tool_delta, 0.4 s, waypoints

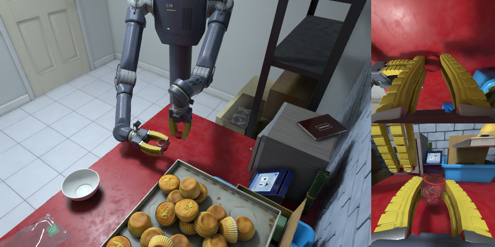R -72 843 821, 90 -6 -43, -42 13 -90, 44. L -3 805 864, 0 100 0, 92 0 -39, 30. Camera 956, 2 65 76, 100 -3 0

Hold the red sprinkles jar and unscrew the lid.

R537582454459515524490 L513519560500500572473
